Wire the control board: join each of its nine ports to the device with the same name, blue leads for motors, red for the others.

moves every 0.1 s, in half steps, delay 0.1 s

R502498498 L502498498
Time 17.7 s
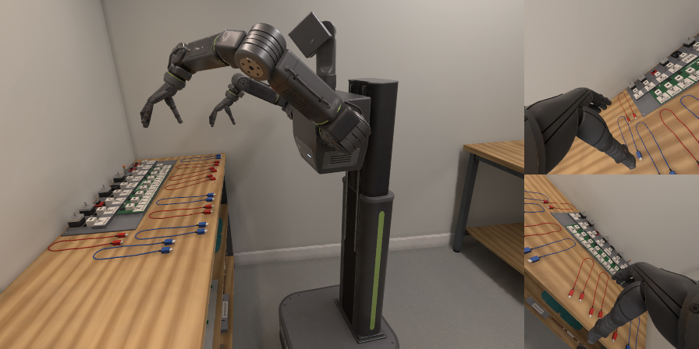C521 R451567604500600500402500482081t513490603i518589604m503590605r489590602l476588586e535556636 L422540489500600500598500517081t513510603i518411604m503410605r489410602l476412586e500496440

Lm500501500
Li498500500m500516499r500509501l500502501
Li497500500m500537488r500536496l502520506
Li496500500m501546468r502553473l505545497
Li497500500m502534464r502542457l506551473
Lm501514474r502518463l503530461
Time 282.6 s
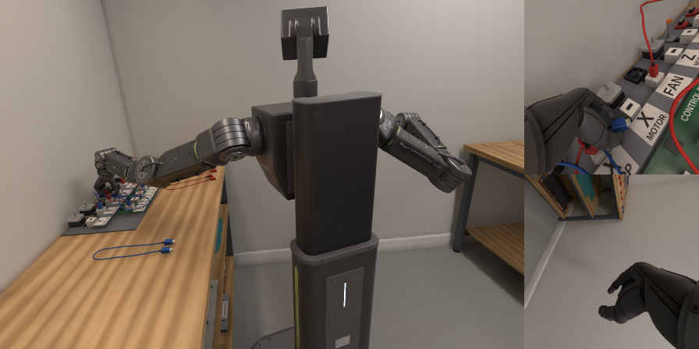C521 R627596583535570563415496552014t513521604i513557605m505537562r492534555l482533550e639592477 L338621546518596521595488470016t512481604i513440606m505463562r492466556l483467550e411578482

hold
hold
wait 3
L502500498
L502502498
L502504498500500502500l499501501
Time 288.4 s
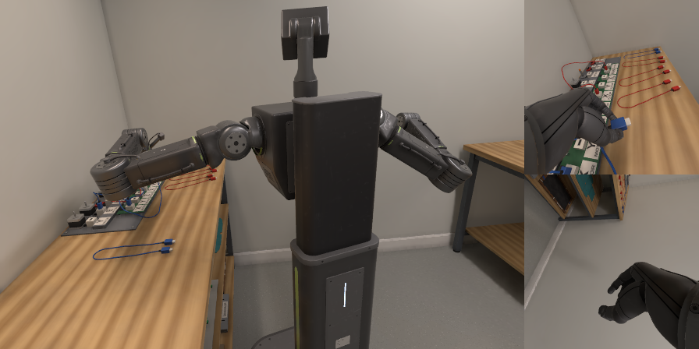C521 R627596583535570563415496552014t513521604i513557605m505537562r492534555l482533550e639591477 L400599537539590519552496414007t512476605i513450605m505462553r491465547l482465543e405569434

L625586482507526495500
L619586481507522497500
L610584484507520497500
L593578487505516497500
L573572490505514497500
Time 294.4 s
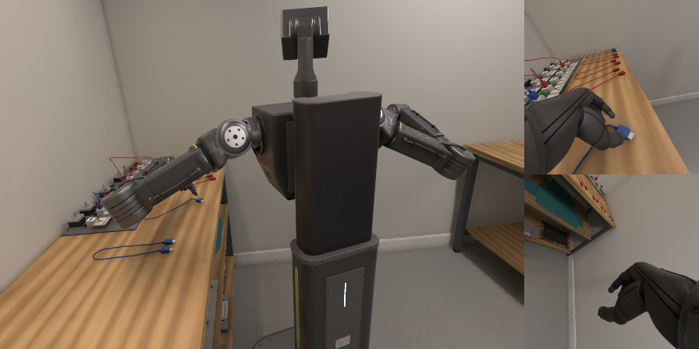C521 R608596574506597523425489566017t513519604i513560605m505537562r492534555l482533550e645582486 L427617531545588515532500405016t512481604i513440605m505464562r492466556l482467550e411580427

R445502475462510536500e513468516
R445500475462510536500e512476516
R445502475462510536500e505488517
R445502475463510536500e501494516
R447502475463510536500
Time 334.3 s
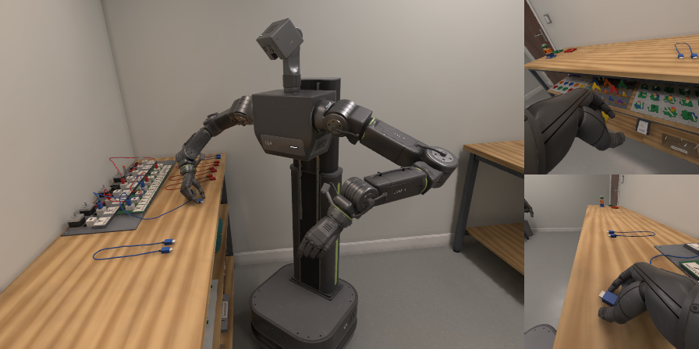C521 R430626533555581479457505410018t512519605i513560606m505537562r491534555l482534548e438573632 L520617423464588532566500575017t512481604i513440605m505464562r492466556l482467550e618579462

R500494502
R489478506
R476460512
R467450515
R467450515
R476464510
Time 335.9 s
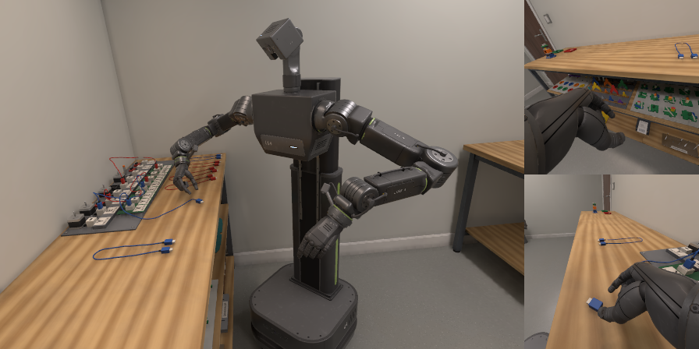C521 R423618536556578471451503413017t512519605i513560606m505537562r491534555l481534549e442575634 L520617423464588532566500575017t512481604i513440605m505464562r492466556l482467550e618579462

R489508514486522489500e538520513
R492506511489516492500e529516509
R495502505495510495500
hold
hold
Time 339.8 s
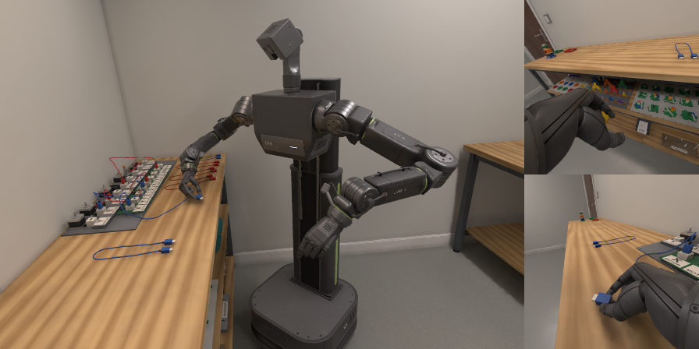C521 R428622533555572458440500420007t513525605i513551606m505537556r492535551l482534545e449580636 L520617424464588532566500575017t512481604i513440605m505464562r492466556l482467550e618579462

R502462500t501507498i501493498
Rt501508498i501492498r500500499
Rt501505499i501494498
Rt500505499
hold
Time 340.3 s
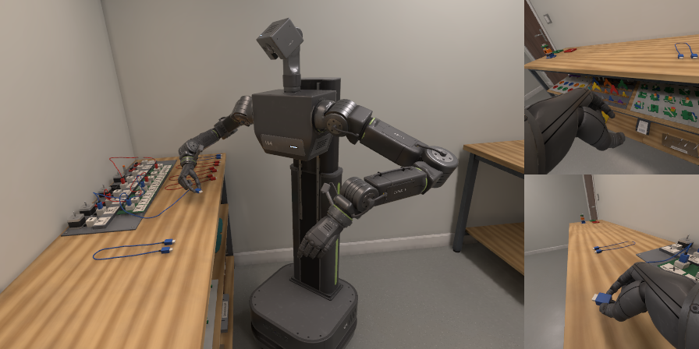C521 R428616533555572458440500420007t513524605i513551606m505537556r492535550l482534545e450579637 L520617423464588532566500575017t512481604i513440605m505464562r492466556l482467550e618579462

R500496500500498502500i501495499
R488474490501492508500
R475446478503482519500
R461420465503474529500
R454404458504470535500
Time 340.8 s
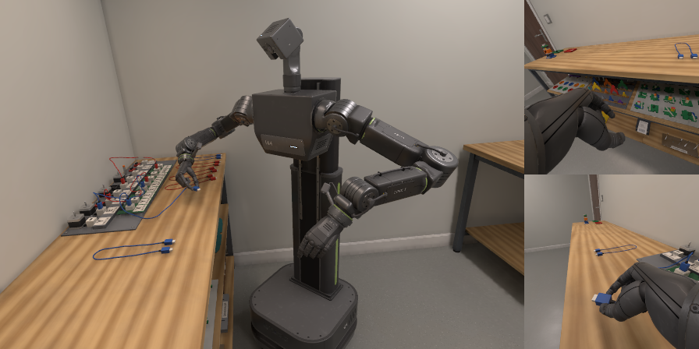C521 R425612531553576462444497417008t513525605i513551606m505537556r492535550l482534545e447578636 L521617424464588531566500575017t512481604i513440605m505464562r492466556l482467550e618579462

R451398453504468537500
R449394453504466539500
R448398457504466539500
R445402463503468541500t501506498r500500501
R440414472505470541500t501507498i500493498
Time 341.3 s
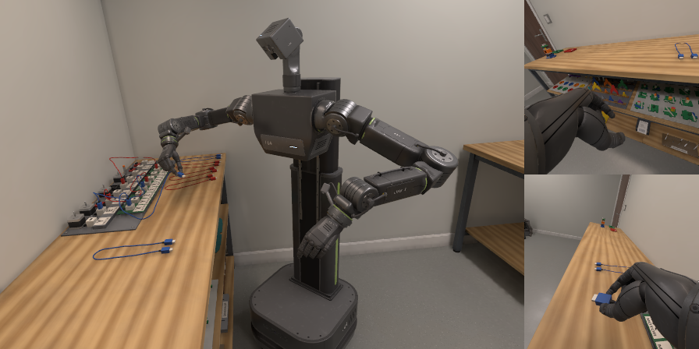C521 R413591522537590476469488406007t513525605i513551606m505537556r492535550l482534545e426562625 L520617423464588532566500575017t512481604i513440605m505464562r492466556l482467550e618579462

R434428483505472543500t501508498i501492497m500500499r500501499
R425446498507476546500t501509498i501491497m500500498l500500499
R419464511506480548500t501510498i501490497r500500498l500500498
R411484526506484550500t502511497i502489496m500500498r500501498
R404500539508486550500t501511497l500501499
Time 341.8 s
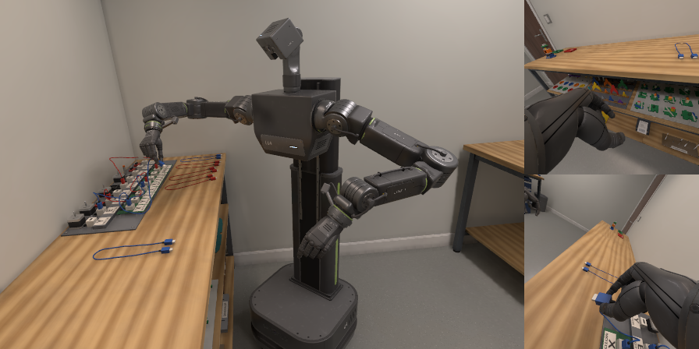C521 R399581521514598484488486402007t513525605i513551606m505537555r492535549l482534544e421551620 L520617423464588532566500575017t512481604i513440605m505464562r492466556l482467550e618579462

R398518552508490550500l500501499
R394532561508492552500m500500499r499500499
R391544569508494552500e517538519
R390548573508496552500
R390552575508496552500
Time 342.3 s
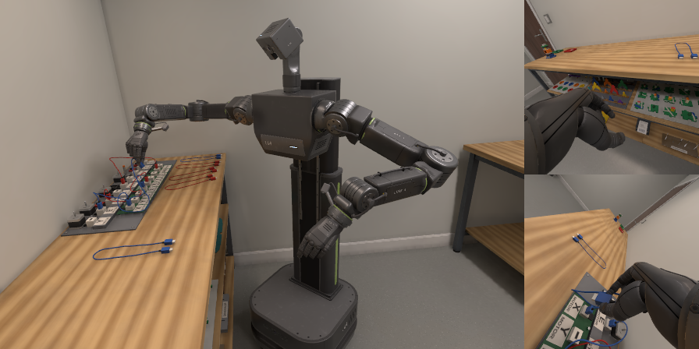C521 R375586533478597489500489401007t513525605i513551605m505538553r491536547l482535543e423556622 L520617424464588532566500575017t512481604i513440605m505464562r492466556l482467550e618579462

R388552575507496554500
R388552577507496554500
R388552575507496554500
R392554573508496552500e509518506
R397558570506498550500e502510500
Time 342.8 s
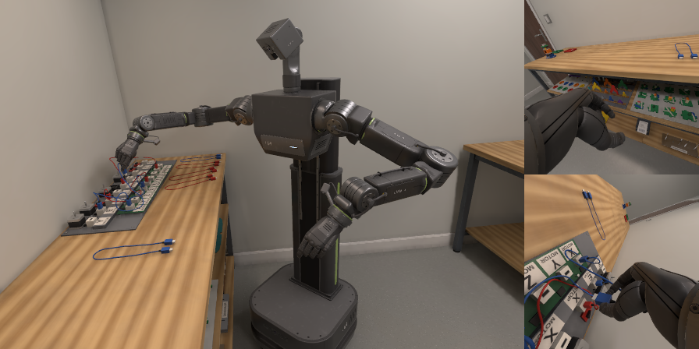C521 R352596547446583491507494400007t513525605i513551605m505537553r491536547l482535543e426562624 L520617424464588532566500575017t512481604i513440605m505464562r492466556l482467550e618579462

R417566557505498541500
R438572544503500531500
R465572527503500519500
R484566513
R495548505
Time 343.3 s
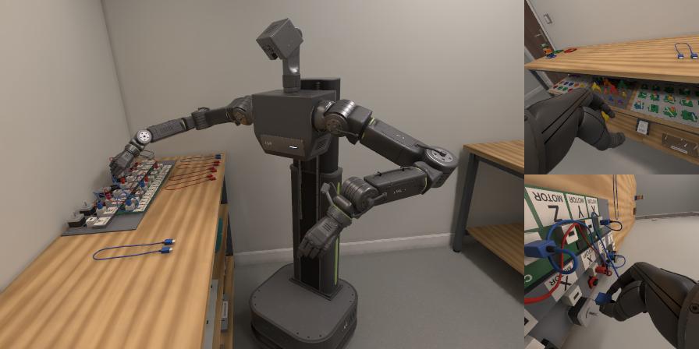C521 R339609555430571492509498400007t513525605i513551605m505537553r491536547l482535543e425564623 L520617424464588531566500575017t512481604i513440605m505464562r492466556l482467550e618579462

R502530502t501508498i501493498
Rt500505499i500495499m500500501r500500501l500499501
Rm500500502r500500502l501499502
Rm500500503r500499502
R502498500
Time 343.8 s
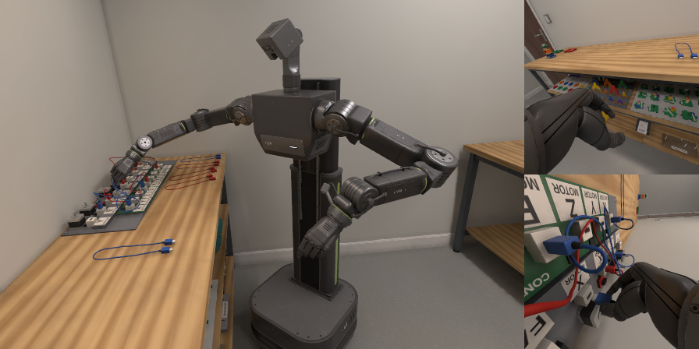C521 R339613555430571493509499400007t513525605i513552606m505537554r491536549l482534544e425565623 L520617424464588531566500575017t512481604i513440605m505464562r492466556l482467550e618579462

hold
hold
R502502500498502500500
R500504500496502497500
R500506500
R500506500
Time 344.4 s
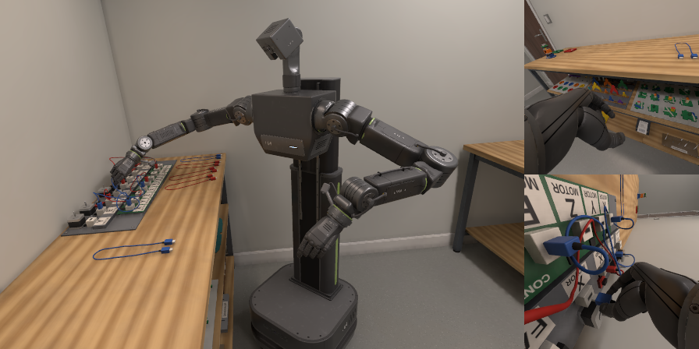C521 R338614555430571492508497400007t513525605i513552606m505537556r491535549l482534545e425566622 L520617424464588531566500575017t512481604i513440605m505464562r492466556l482467550e618579462

R502506500
hold
hold
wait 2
R504498503501502504500
R508498503501502508500
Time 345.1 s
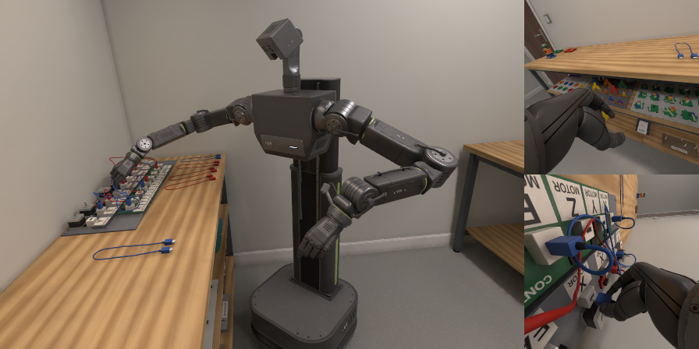C521 R338615555431572492508497400007t513525605i513552606m505537556r491535549l482534545e425566622 L520617424464588532566500575017t512481604i513440605m505464562r492466556l482467550e618579462

R508500503e505488509
Re501492504
R504502501
R502502500
R502502500
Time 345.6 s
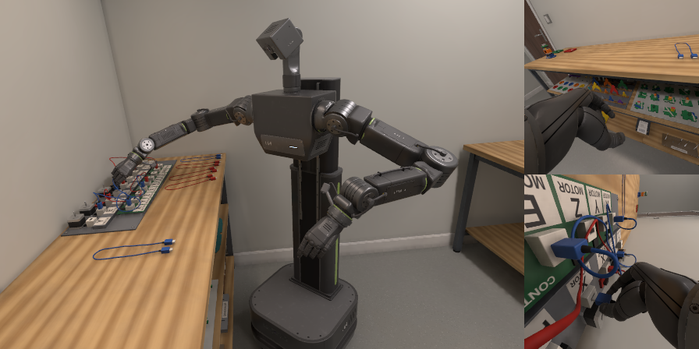C521 R339615555428569493507497400007t513525605i513552606m505537556r491535549l482534545e425565623 L520617424464588532566500575017t512481604i513440605m505464562r492466556l482467550e618579462

hold
R501502504502494500500
R502502502500490500500
R500502502500496500500
R500502500500506500500t502506498i501493498r500500501l500500501
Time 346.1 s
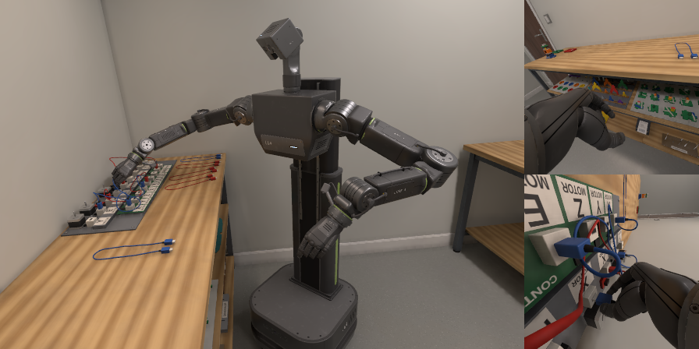C521 R339616556428569492509498400007t512525605i513552606m505537556r491535549l482534545e426566623 L520617423464588532566500575017t512481604i513440605m505464562r492466556l482467550e618579462

R500502502500516500500t502508498i501492498
R502502498500518500500i501491497m500500499r500500499l500500499
R502502498500510500500t502509498i502490497m500500498r500501498
R504502499500498500500t502510497i502489496e498492500
Rt502511497i502489496m500500498r500501498l500501499e502508500
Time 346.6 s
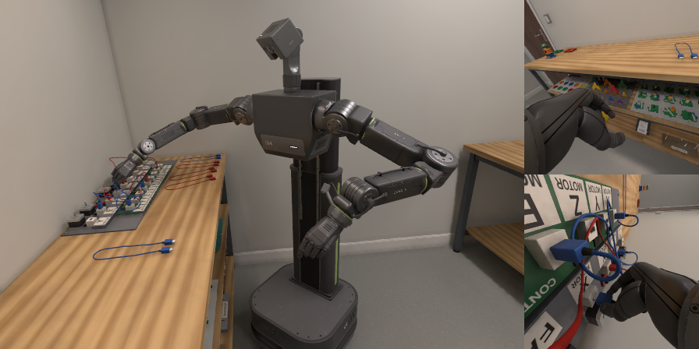C521 R339616555428569497502498400007t512525604i513551606m505537555r491535549l482534544e424561623 L521617423464588532566500575017t512481604i513440605m505464562r492466556l482467550e618579462

Rl500501499
R502502500
hold
hold
hold
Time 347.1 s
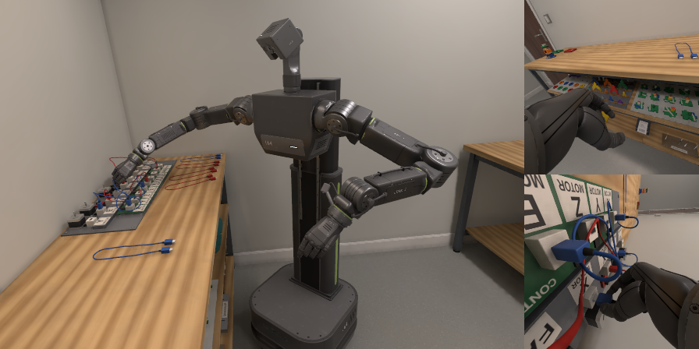C521 R339616555428569495505498400007t512525604i513551605m505537553r491536547l481535543e424562623 L520617424464588532566500575017t512481604i513440605m505464562r492466556l482467550e618579462

R499500504498488498500
R499500506497480495500
R499500504495490495500
R500500500496508497500
R500502500498526500500
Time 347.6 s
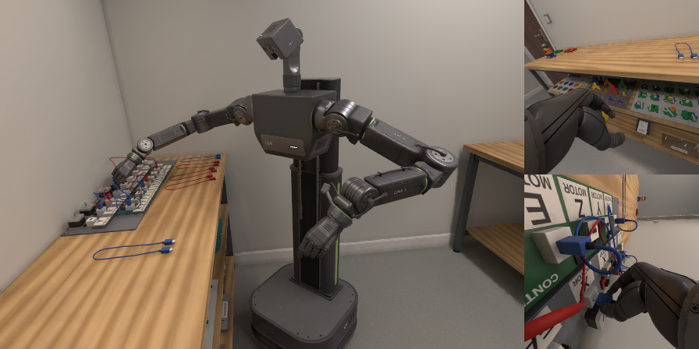C521 R339616556430570490511497401007t512525604i513551605m505537553r491536547l481535543e425568622 L520617423464588532566500575017t512481604i513440605m505464562r492466556l482467550e618579462

R502502498500530500500
R505502497500514500500e481432493
R505504495498496500500
R502504498498488500500
R502502500t504511497
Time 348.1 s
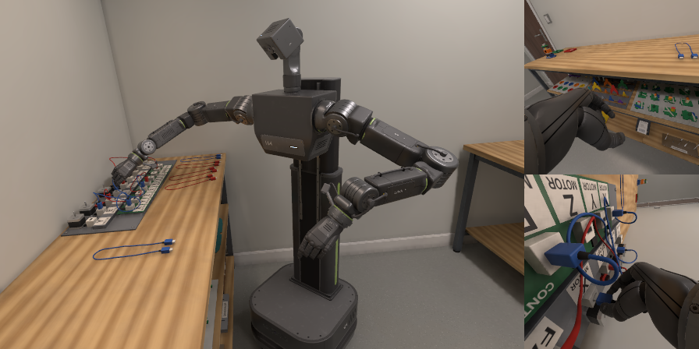C521 R339616555429570498499496400006t512526604i513551605m505537553r491536547l481535543e423557622 L521617423464588532566500575017t512481604i513440605m505464562r492466556l482467550e618579462

hold
hold
hold
hold
R502502502496502499500t505519494i503481493m500500501
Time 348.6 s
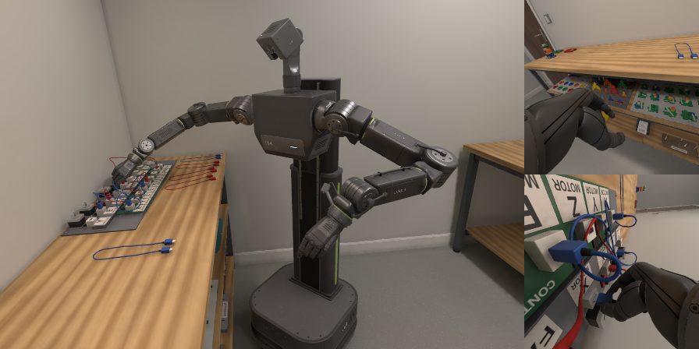C521 R339616555429570495503496400006t512526604i513551605m505537553r491536547l481535543e423558622 L520617424464588532566500575017t512481604i513440605m505464562r492466556l482467550e618579462

R502504502492502499500t507530486i506471485r500500501
R502504502492504499500t507533483i507468482
R502506502492504499500t507534483m500500499r500500499
R502506502492506499500t508533483r500500499
R502508502492506499500
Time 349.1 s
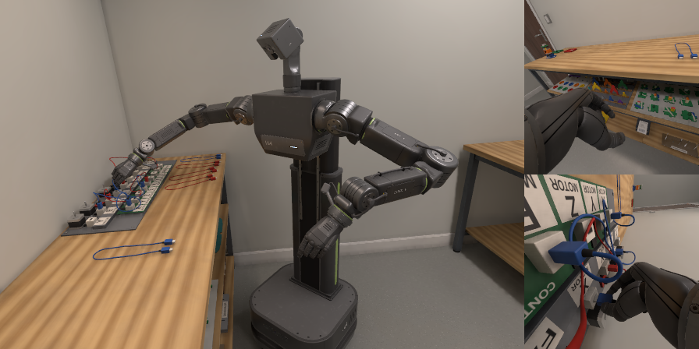C521 R339616555429570493502492400005t511527604i513550605m505537554r491536548l481535543e423559622 L521617424464588531566500575017t512481604i513440605m505464562r492466556l482467550e618579462

R502508502494506499500
R500510502494506499500
hold
R500508502
hold
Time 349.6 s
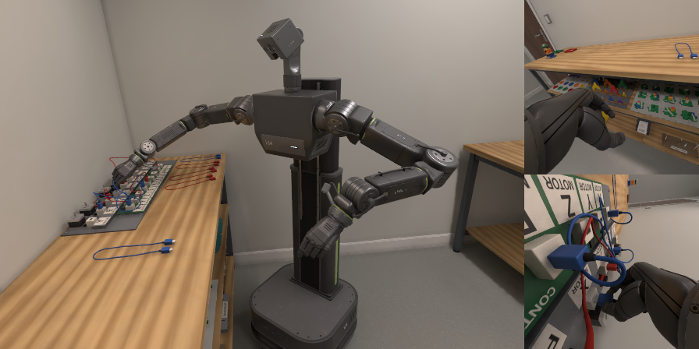C521 R339617555429570493498488401005t510527604i513551605m505537553r491536547l481535543e424561623 L521617424464588531566500575017t512481604i513440605m505464562r492466556l482467550e618579462

hold
hold
R502508502498498502500
R501508504495498505500
R501510504t511532483
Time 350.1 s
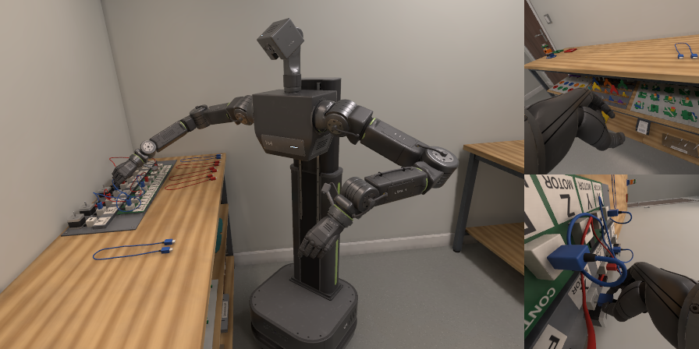C521 R339617555428569492498487401005t510527604i513551605m505537553r491536547l481535543e425562623 L521617424464588532566500575017t512481604i513440605m505464562r492466556l482467550e618579462

R501512504495500503500
R502514502496502499500
R500516502
R500516502496504497500
R499518504496504497500
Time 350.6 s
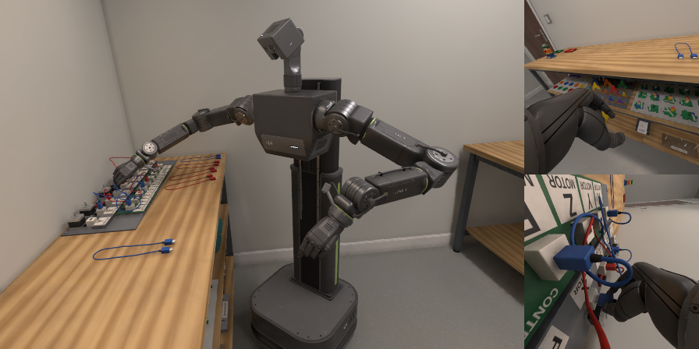C521 R339617556427568491498484401005t511527604i513551605m505537553r491536547l481535543e426565624 L521617424464588531566500575017t512481604i513440605m505464562r492466556l482467550e618579462

R499520504
R497520504
hold
Rt507532484i507467481
hold
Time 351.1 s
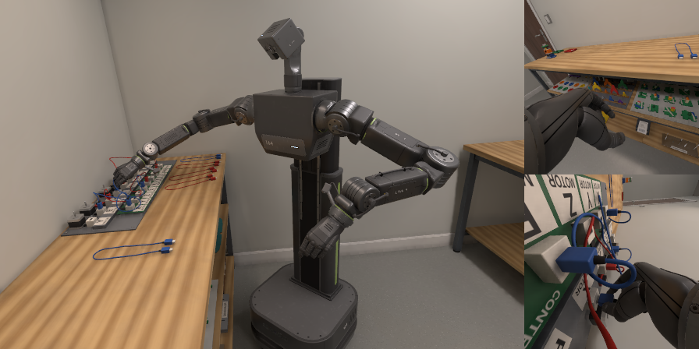C521 R339617556427568490496482402004t509528603i513551605m505537553r491536547l481535543e426567624 L521617424464588532566500575017t512481604i513440605m505464562r492466556l482467550e618579462

hold
R497516504
hold
hold
hold
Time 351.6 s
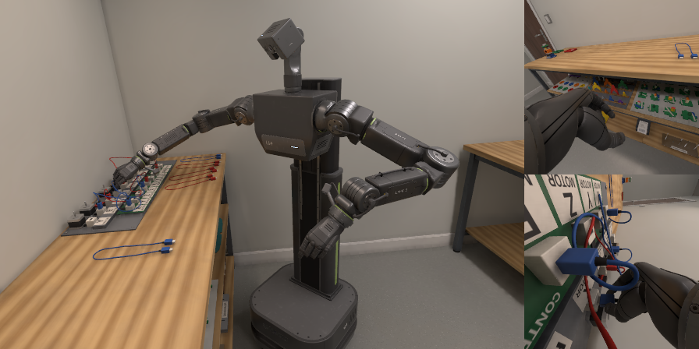C521 R339618555427568490496482402003t506529603i513551605m505537553r491536547l481535543e426567623 L521617423464588532566500575017t512481604i513440605m505464562r492466556l482467550e618579462

Rt517530485
hold
Rt517530485
R499516506
hold
Rt515530485
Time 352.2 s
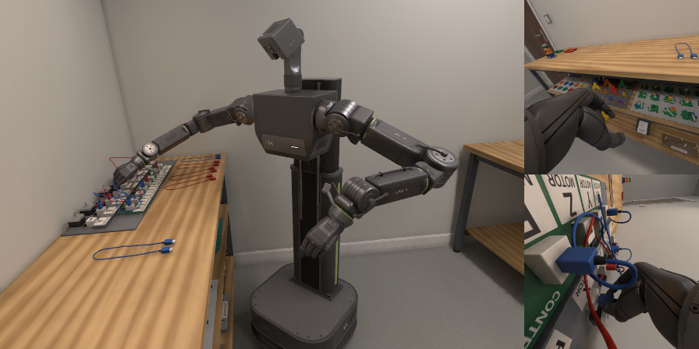C521 R339617556427568490496482402004t510528603i513551605m505537553r491536547l481535543e426567624 L521617424464588532566500575017t512481604i513440605m505464562r492466556l482467550e618579462

hold
hold
hold
R497518504498500498500
R497518504499498496500
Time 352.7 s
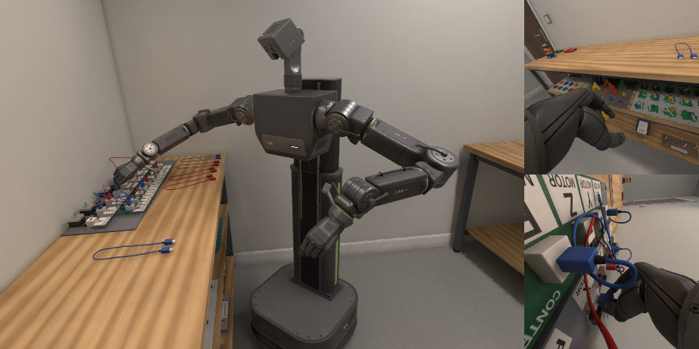C521 R339617556427568490496482402004t511527604i513551605m505537553r491536547l481535543e426567624 L521617424464588532566500575017t512481604i513440605m505464562r492466556l482467550e618579462

hold
R497520504
hold
R497522504
hold
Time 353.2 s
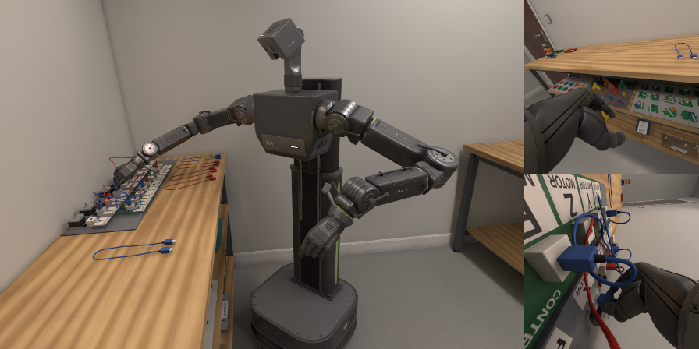C521 R339617556428568489497482402004t511527604i513551605m505537553r491536547l481535543e427568624 L521617424464588531566500575017t512481604i513440605m505464562r492466556l482467550e618579462

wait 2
R497518504t506516495i503482493
R497516504t499500500i500499500
R497512504t500499500i500501500
R495504503502500498500t502498500i500501500
R497482504512500500500t502498500i500501500
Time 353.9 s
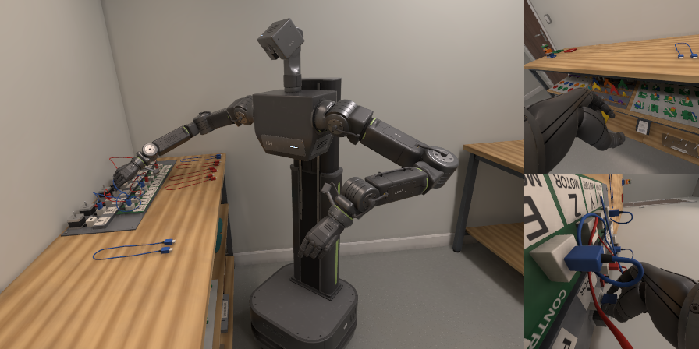C521 R339619556428569490497482402008t509526604i513554606m505537553r491536547l481535543e427569624 L520617423464588532566500575017t512481604i513440605m505464562r492466556l482467550e618579462

R502466500526500502500t501497500i500501500
R505460493530500501500t501495500i500505499m500500503r500500501l501499502
R507464483526502500500i500505499m500499504r500498505l500499502
R505472483516506499500t502497500i500503499m500499507r500499504l501499505
R501480494508508499500t501499501m500499506l500499504
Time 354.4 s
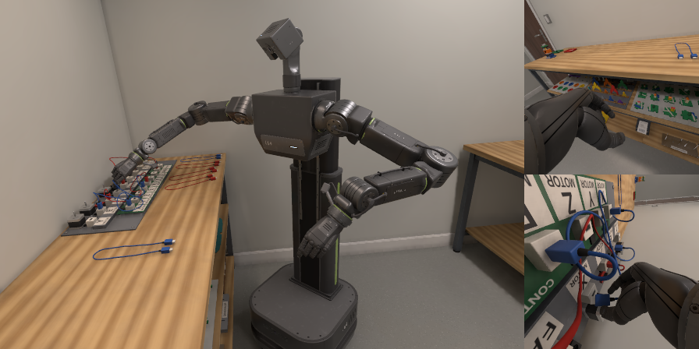C521 R339614556428570499497496400014t511521604i513558605m505537555r492535549l482534545e423556622 L520617424464588532566500575017t512481604i513440605m505464562r492466556l482467550e618579462

R500486502504508501500i500499500m500500505r500500502l500500502
Rm500500502l500500501
Rm500501501r500500502l501499502
hold
Rr500500502
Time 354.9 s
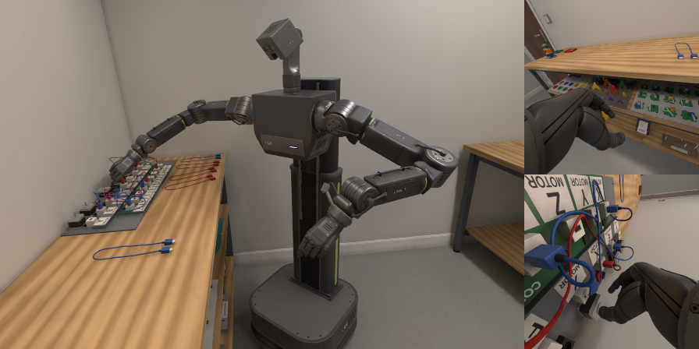C521 R339612555428570505493500400015t512520605i513559605m505536562r492534553l482533549e423555622 L520617424464588531566500575017t512481604i513440605m505464562r492466556l482467550e618579462

Rm500500501
Rt501499500i500501500 L499498496t500499500i500501500
Rr500499501 L484488475498502498500
Rt500499500 L466476450496502497500
L448464422495504495500
R506494499 L439456407493504495500
